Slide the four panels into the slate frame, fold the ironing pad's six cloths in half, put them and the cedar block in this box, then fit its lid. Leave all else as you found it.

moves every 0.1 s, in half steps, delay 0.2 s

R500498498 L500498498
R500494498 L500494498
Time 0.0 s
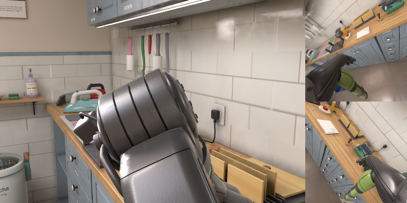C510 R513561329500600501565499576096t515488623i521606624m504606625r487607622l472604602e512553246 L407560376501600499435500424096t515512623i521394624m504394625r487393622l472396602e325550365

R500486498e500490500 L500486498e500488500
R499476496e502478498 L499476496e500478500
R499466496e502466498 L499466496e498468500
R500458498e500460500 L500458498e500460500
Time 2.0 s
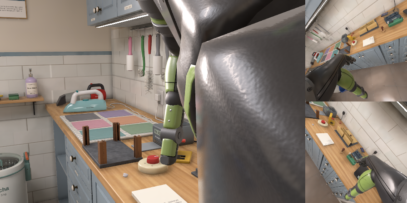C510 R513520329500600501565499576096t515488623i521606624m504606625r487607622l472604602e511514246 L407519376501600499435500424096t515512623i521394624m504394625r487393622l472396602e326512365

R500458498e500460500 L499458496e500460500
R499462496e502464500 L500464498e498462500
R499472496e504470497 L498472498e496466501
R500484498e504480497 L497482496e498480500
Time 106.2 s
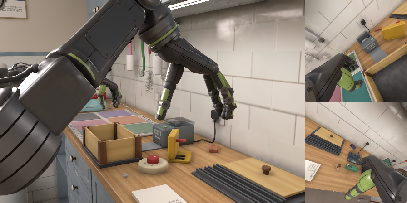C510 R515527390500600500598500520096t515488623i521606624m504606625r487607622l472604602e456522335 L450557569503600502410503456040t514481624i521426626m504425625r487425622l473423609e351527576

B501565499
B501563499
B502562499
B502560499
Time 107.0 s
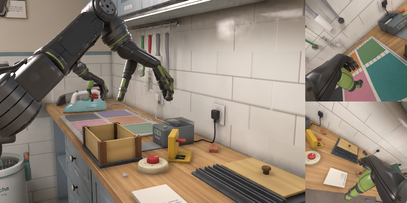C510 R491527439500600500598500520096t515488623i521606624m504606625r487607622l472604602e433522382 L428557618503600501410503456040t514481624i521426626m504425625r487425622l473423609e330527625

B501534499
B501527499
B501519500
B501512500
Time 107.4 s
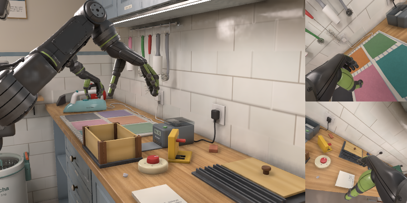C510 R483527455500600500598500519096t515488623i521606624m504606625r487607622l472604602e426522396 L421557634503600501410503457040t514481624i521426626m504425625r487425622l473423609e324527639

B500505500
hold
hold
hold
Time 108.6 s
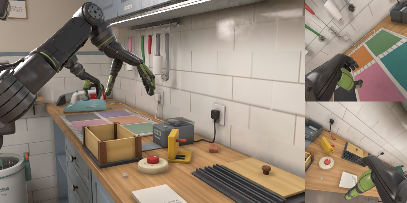C510 R482527457500600500598500519096t515488623i521606624m504606625r487607622l472604602e425522399 L421562638503600501410503457040t514481624i521426626m504425625r487425622l473423609e323528642

L515550516
L515550516
L515548516502498500500
L514548514
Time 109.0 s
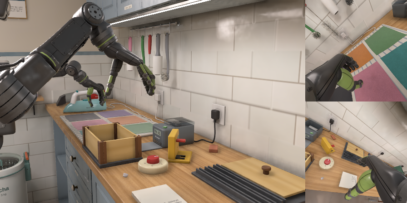C510 R482527457500600500598500519096t515488623i521606624m504606625r487607622l472604602e425522399 L425572641503600501410503456040t514481624i521426626m504425625r487425622l473423609e325531642

L509550509
L505550505
L503546504
L500540502
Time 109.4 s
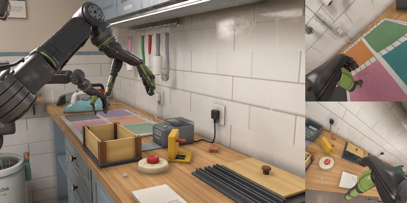C510 R482527457500600500598500519096t515488623i521606624m504606625r487607622l472604602e425522399 L428583644503600502411504455040t514481624i521426626m504425625r487425622l473423609e328534642

L500528500
L500516498
L498508500
hold
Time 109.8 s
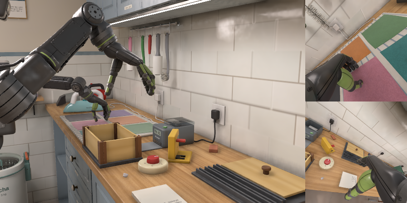C510 R482527457500600500598500519096t515488623i521606624m504606625r487607622l472604602e425522399 L428591644503600502411504455040t514481624i521426626m504425625r487425622l473423609e328536642

hold
hold
hold
hold
L498496498
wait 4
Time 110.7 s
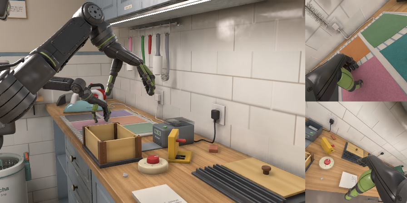C510 R482527457500600500598500519096t515488623i521606624m504606625r487607622l472604602e425522399 L428592644503600502411504455040t514481624i521426626m504425625r487425622l473423609e328537642

L498502500
L498504500
L500506500
L500506498
L498506498
L498506498t501500500
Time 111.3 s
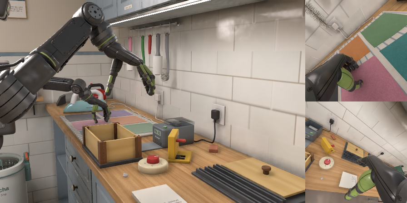C510 R482527457500600500598500519096t515488623i521606624m504606625r487607622l472604602e425522399 L429593644503600502411504455040t514481624i521426626m504425625r487425622l473423609e329537641

L498506500
R498498500 Lt501496500i500503500m500501500r500507500l500507500
Lt502489499i499506499m500503500
Lt502481496i499510498m500505499
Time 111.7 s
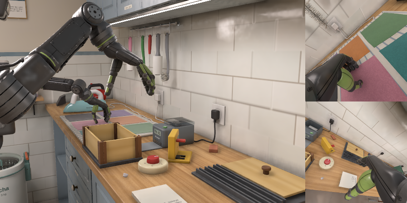C510 R482527457500600500598500519096t515488623i521606624m504606625r487607622l472604602e425522399 L429593644503600502411504455040t514481624i521426626m504425625r487425622l473423609e329537642

L498508500t501499500i500499500m500501500r500497500l500497500
Lt500502501i500499501m500501500r500504500l500504500
Lt500509502i501496501m500501501r500499500l500499500
Lt500502501i500501500m500501500r500504500l500504500
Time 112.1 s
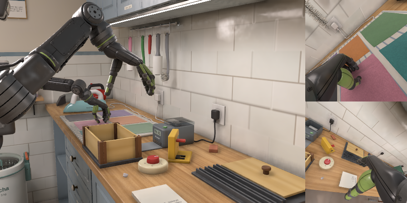C510 R482527457500600500598500519096t515488623i521606624m504606625r487607622l472604602e425522399 L429594644504600502411504455024t515470623i521433625m504429625r487430622l473428609e329537641

Lt501490498i500507499m500504499r500503500l500503500
Lt502480494i500512497m500506498l500504500
L496506501i500511497m500506498r500503500l500503500
L496506501t502486495i500510497m500506499r500503500l500503500
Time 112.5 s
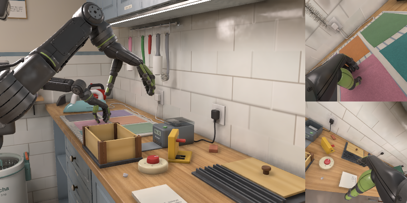C510 R482527457500600500598500519096t515488623i521606624m504606625r487607622l472604602e425522399 L429594644504600502411504455018t515466622i521435625m504432625r487435622l473432609e329537641

Lt500497499i499505499r500504500l500504500
L496506499t500501501i500503500m500501501
Lt499504502i500502500r500503500l500503500
Li500502500r500503500
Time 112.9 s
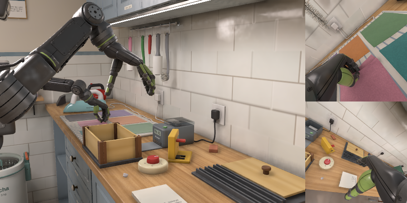C510 R482527457500600500598500519096t515488623i521606624m504606625r487607622l472604602e425522399 L429594644504600502411505455000t516455619i521441623m504439623r487439622l473437609e329537641

Lt500505503i500501501l500502500
Lt500497499i500504499m500501500
Lt502487495i500508497m500504499r500501500l500502500
Lt502483492i499511496m500506498r500501500
Lt502484493
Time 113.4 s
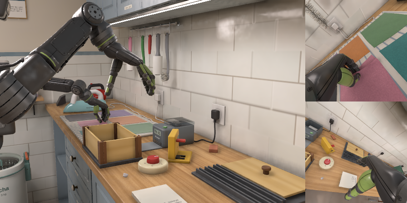C510 R482527457500600500598500519096t515488623i521606624m504606625r487607622l472604602e425522399 L429594644504600502411505455002t516458621i521442624m504439624r487442622l473440609e329537641

Li499512496r500501500l500501500
Lt502485493m500502500r500502500l500501500
Li500513496m501503500l500502500
Lt503484493
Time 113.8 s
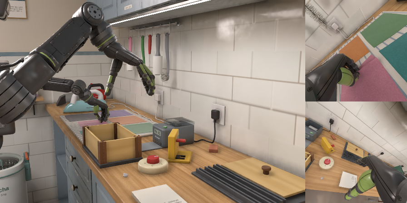C510 R482527457500600500598500519096t515488623i521606624m504606625r487607622l472604602e425522399 L429594644504600502411505455000t516455621i520442624m504444623r487444622l473442609e329537641

Li500514495m500503499r500501500
Lt502483492i499514495m500504499r500502500l500501500
L496508499i499515495l500502500
Lt502482492
Lm500504498r500501500
Lt502481491i499516494r500502500l500501500
hold
Lm500505498l500501500
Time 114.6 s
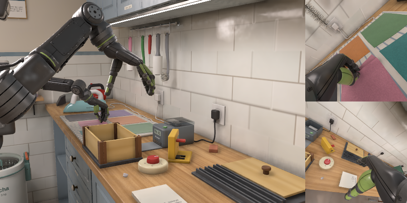C510 R482527457500600500598500519096t515488623i521606624m504606625r487607622l472604602e425522399 L429593644505600502411505455000t516455622i521443625m504445624r487448622l473445609e329537641

hold
Lt502483492i499514494m500504498r500499500
Lt501494498i499508497m501500500r500496500l499496500
Lt499507501i500500499m500496501r500493500l500494500
Lt499511503i500498500m500495502r500493500l500494500
Lt499512503i500498500m500495501l500495500
Li500497501m500497501
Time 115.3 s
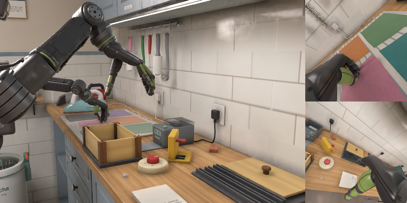C510 R482527457500600500598500519096t515488623i521606624m504606625r487607622l472604602e425522399 L429594644504600502411505455003t515460623i521442625m504442625r487442622l473440609e329537641

L494506499t500510502i500495501m500496501r500497500l500496500
Lt500511502i501494501m500496501
L496504501t500511502i501494501
L496504501t500511502m500497501
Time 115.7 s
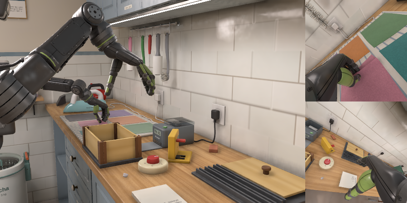C510 R482527457500600500598500519096t515488623i521606624m504606625r487607622l472604602e425522399 L429593644504600502411505455012t515465624i521438625m504438625r487438622l473435609e329537641

Lt500512501i500495500m500496500r500498500l500498500
L496502499t500512501m500496500
Lt500513501i500496500m500495500r500497500l500497500
Lt500511501i499500500m500499500
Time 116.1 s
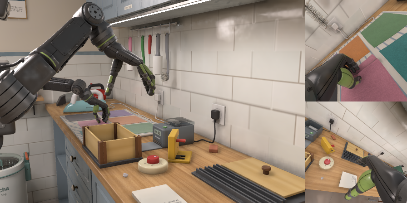C510 R482527457500600500598500519096t515488623i521606624m504606625r487607622l472604602e425522399 L429593644504600502411504455024t515473624i521433625m504434626r487436622l473433609e329537641

Lt500511501i500499500m500499500r500496500l500497500
hold
Lt500509501i500498500m500497500r500496500l500496500
L494502501t501507500
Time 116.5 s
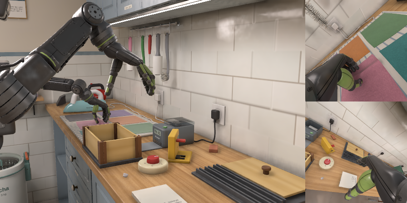C510 R482527457500600500598500519096t515488623i521606624m504606625r487607622l472604602e425522399 L429593644504600502411504455032t515479624i521432625m504432626r487432622l473430609e329537641

Lt501508500i500497500m500497500r500497500l500496500
L496504499
L496506499t500507500i500496500m500497500r500496500l500497500
Lt500506500
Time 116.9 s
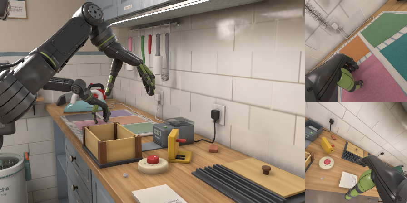C510 R482527457500600500598500519096t515488623i521606624m504606625r487607622l472604602e425522399 L429593644504600502411504455039t515483624i521429625m504429626r487428622l473426609e329537641

L496504499t500505500
Lt500504501
Lt500503501
Lt501502501
Lt501502500
L498498500t501501500
L496498501
L496492499t501500500
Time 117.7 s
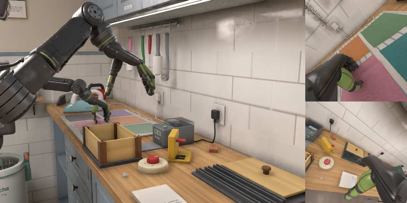C510 R482527457500600500598500519096t515488623i521606624m504606625r487607622l472604602e425522399 L429593644503600502411504455042t515483624i521426626m504427626r487425622l473424609e329537642

L495484497t500498500
L493478497t499497500
L487480494500502500500
L480484491500504500500
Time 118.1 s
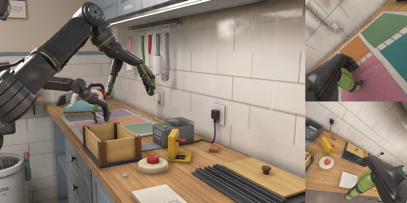C510 R482527457500600500598500519096t515488623i521606624m504606625r487607622l472604602e425522399 L428591644503600502411504455041t515482625i521426626m504427626r487425622l473424609e328536642

L476490488500506498500t500499500
L473496486500506498500
L471498484500506500500
L473500486500506500500
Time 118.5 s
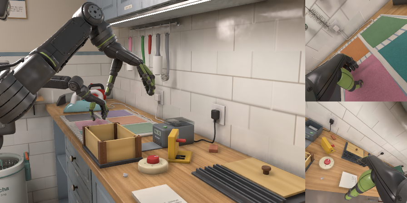C510 R482527457500600500598500519096t515488623i521606624m504606625r487607622l472604602e425522399 L423589641504600502409505458039t515481625i521426626m504427626r487425622l473424609e323535641

L476504488498506500500
L480510491
L487514494500502500500
L493514497
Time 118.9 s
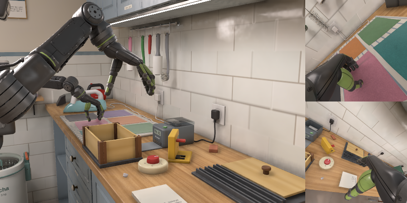C510 R482527457500600500598500519096t515488623i521606624m504606625r487607622l472604602e425522399 L419590639504600501408504462039t515481625i521426626m504427626r487425622l473424609e318534641

L496512499
L496508499
L498502498
hold
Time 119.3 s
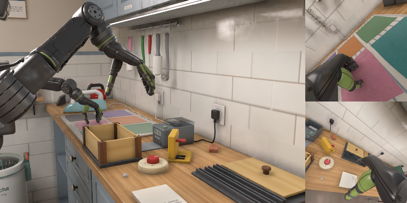C510 R482527457500600500598500519096t515488623i521606624m504606625r487607622l472604602e425522399 L418593638504600501407504462039t515481625i521426626m504427626r487425622l473424609e318535641

hold
L498498500
L498502500
L498504500
L498506498
hold
L498508500
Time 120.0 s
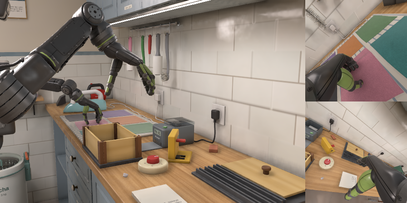C510 R482527457500600500598500519096t515488623i521606624m504606625r487607622l472604602e425522399 L418593638504600501408504462039t514480624i521426626m504427626r487425622l473424609e318535641

Lt501496500i500502500m500502500r500507500l499506500
L498506500t501489498i500506499m500504499
Lt502482496i500509498m500505498l500505500
Lt503473493i499513497m500507498r500503500l500503500
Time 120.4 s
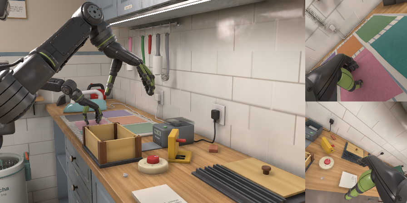C510 R482527457500600500598500519096t515488623i521606624m504606625r487607622l472604602e425522399 L418593638504600501407504462035t514479624i521429625m504429625r487431622l472429609e318535641

Lt502478493i499511497m500507498r500503500l500503500
Lt499513504i500494502m500498502r500497500l500497500
L496502499t498514506i501494503m500498502r500504500l500503500
L496504499t499506503i501498501m500499501l500504500
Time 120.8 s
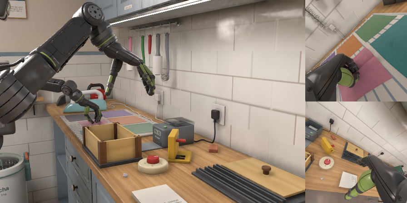C510 R482527457500600500598500519096t515488623i521606624m504606625r487607622l472604602e425522399 L418594638504600501407504462006t516458620i520439623m504435623r487433622l472431609e318535641

Lt500497500i500504500m500502500r500506500l500506500
Lt500499500i500503500
Lt500501500i500501500
Lt500504501i500499500r500499500l500499500
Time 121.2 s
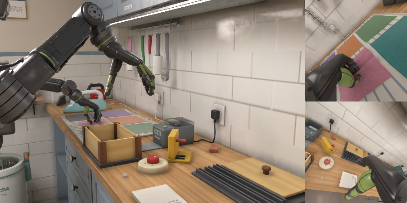C510 R482527457500600500598500519096t515488623i521606624m504606625r487607622l472604602e425522399 L418594638505600501407505462013t515464622i521437625m504435625r487439622l472437609e318535641

Lt500503501i500500501r500502500l500502500
Lt501496499i500504499m500502499l500502500
Lt501488497i500508498m500504499
L496506501t502486495i500508497m500504499
Lt502483493i499511496m500505498l500501500
L496506501m500504499r500501500l500502500
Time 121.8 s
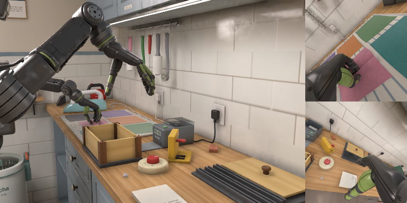C510 R482527457500600500598500519096t515488623i521606624m504606625r487607622l472604602e425522399 L418594638505600501408505462003t516457621i521441624m504438624r487440622l473438609e318535641

Lt501489495
L496506501t501490496i500508498r500502500
Lt502486494i500511497m500503499l500501500
Lt502485493i500512496m500504499
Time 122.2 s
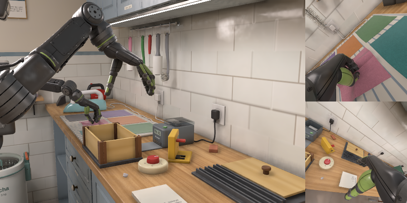C510 R482527457500600500598500519096t515488623i521606624m504606625r487607622l472604602e425522399 L418594638505600501408505462000t516455621i521442624m504441623r487443622l473441609e318535640

L496508501t502484493r500501500l500501500
Li499513496m501504499r500501500l500501500
Lr500502500l500502500
L496506501t502483492m500505498
Li499514495m500505498
L496508501r500501500l500501500
Lt502482492
Lm500505498
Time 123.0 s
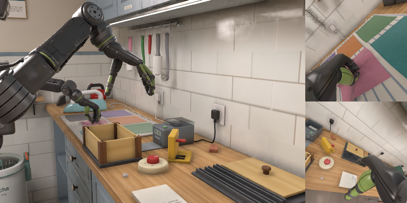C510 R482527457500600500598500519096t515488623i521606624m504606625r487607622l472604602e425522399 L418594638505600501407505462000t516455621i521442625m504442624r487445622l473444609e318535640

Ll500501500
Lt502482491i499515495m500506498r500501500
Lm501506498
Lt502481491
Li500515494r500501500l500501500
L498500502500500500500m500506497
L498500500500500502500
L498496500501500504500
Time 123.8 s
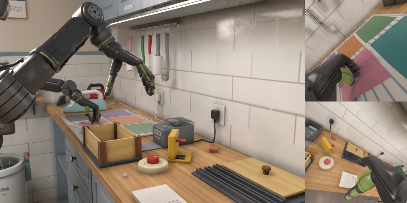C510 R482527457500600500598500519096t515488623i521606624m504606625r487607622l472604602e425522399 L418593638505600501408505462000t516455622i521442625m504442625r487447622l473445609e317535640

L498488500
L498476500500500502500i498516494
L500468500
L502466502t502481491
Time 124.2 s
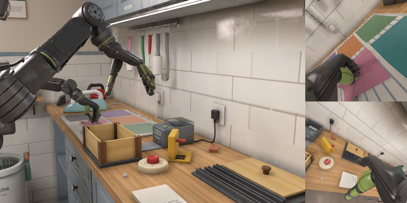C510 R482527457500600500598500519096t515488623i521606624m504606625r487607622l472604602e425522399 L418591638503600501407503462000t517454622i521442625m504445623r487447622l473445609e318534641

L505468503r500501500
L507468505500500502500t502480490m501504499l500501500
L509468505
L509468503
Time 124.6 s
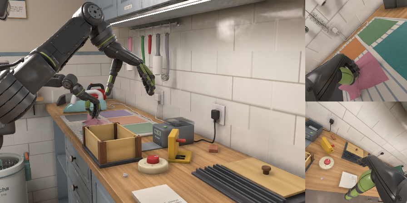C510 R482527457500600500598500519096t515488623i521606624m504606625r487607622l472604602e425522399 L419584639502600502407503462000t516454622i521442626m504445623r487448622l473446609e319533641

L509470503
L507470505i499517493
L507468505
L507468505
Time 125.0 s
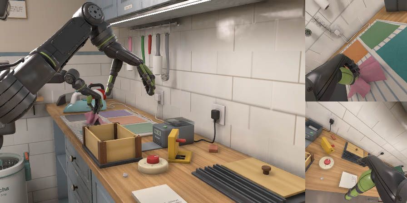C510 R482527457500600500598500519096t515488623i521606624m504606625r487607622l472604602e425522399 L421578640502600502407503462000t516454622i521442626m504445624r487448622l473446609e321533641

L509468505
L509470505
L507474503
L502480502
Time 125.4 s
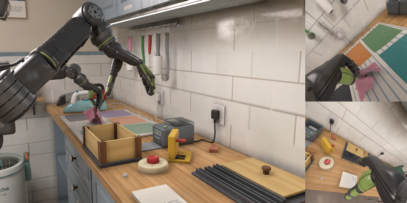C510 R482527457500600500598500519096t515488623i521606624m504606625r487607622l472604602e425522399 L424572641502600502407502463000t516454622i520442626m504445624r487448622l473446609e324532642

L500484502
L500490502
hold
hold
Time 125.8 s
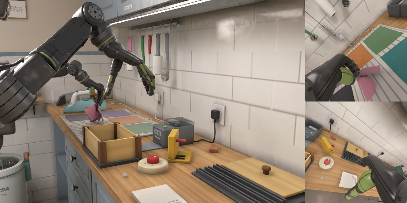C510 R482527457500600500598500519096t515488623i521606624m504606625r487607622l472604602e425522399 L424569642502600502407502462000t516454622i520442626m504445624r487448622l473446609e325531642

hold
hold
hold
hold
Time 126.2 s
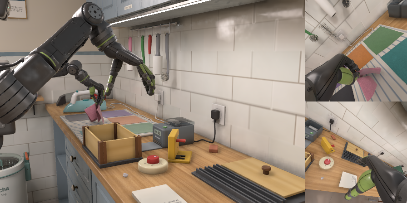C510 R482527457500600500598500519096t515488623i521606624m504606625r487607622l472604602e425522399 L425569642502600502407502462000t516454622i520442626m504445624r487448622l473446609e325531642

hold
hold
hold
hold
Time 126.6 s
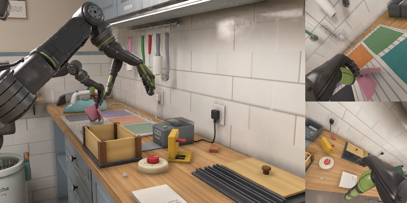C510 R482527457500600500598500519096t515488623i521606624m504606625r487607622l472604602e425522399 L425569642502600502407502463000t516454622i520442626m504445624r487448622l473446609e325531642

L498498500500502498500
L500498500
L500496502500504500500
L500496502500508500500
L502496502500510498500
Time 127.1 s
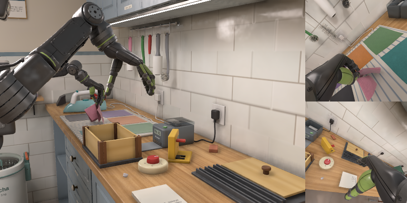C510 R482527457500600500598500519096t515488623i521606624m504606625r487607622l472604602e425522399 L425569642503600501407503464000t516454622i520442626m504445624r487448622l473446609e325531642

L503496504500510498500
L503494504500510498500
L503494504501510496500
L503496504501510496500
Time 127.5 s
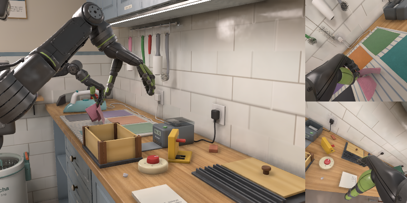C510 R482527457500600500598500519096t515488623i521606624m504606625r487607622l472604602e425522399 L426568643504600501404504471000t516454622i520442626m504445624r487448622l473446609e325531642

L501496504500510498500
L503494504500512498500
L502494502500512498500
L502496502500510498500
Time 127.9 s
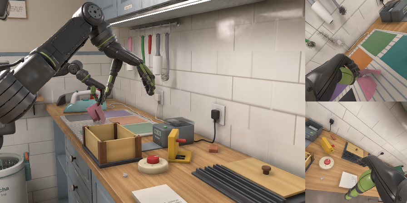C510 R482527457500600500598500519096t515488623i521606624m504606625r487607622l472604602e425522399 L427567644506600501403506478000t516454622i520442626m504445624r487448622l473446609e325531642

L503496504500510498500
L503494504500512498500
L503494504500512498500
L503496504502510498500
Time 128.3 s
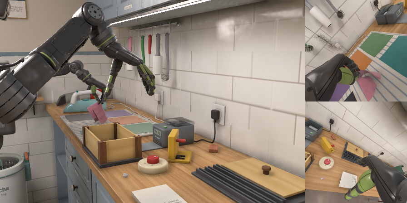C510 R482527457500600500598500519096t515488623i521606624m504606625r487607622l472604602e425522399 L428567644507600500401507488000t516454622i520442626m504445624r487448622l473446609e325532642

L503496504502510498500
L502494502500510498500
L505494503500510498500
L503496504500510498500
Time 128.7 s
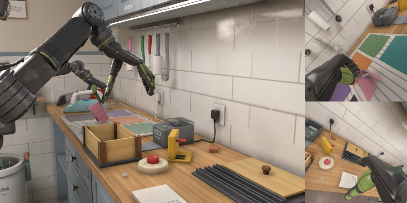C510 R482527457500600500598500519096t515488623i521606624m504606625r487607622l472604602e425522399 L429566645509600500401509495000t516454622i520442626m504445624r487448622l473446609e326532642

L500496502500512498500
L496502501501510496500
L492510499501508494500
L485516496499506492500
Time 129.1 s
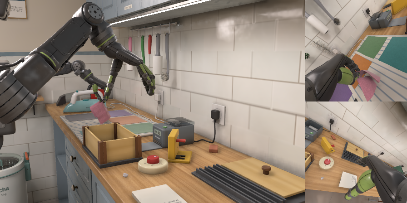C510 R482527457500600500598500519096t515488623i521606624m504606625r487607622l472604602e425522399 L430566646511599500401511504000t516454622i520442626m504445624r487448622l473446609e326532642

L483518495498506490500
L481522493498504490500
L481522493498504490500
L478518491498502490500
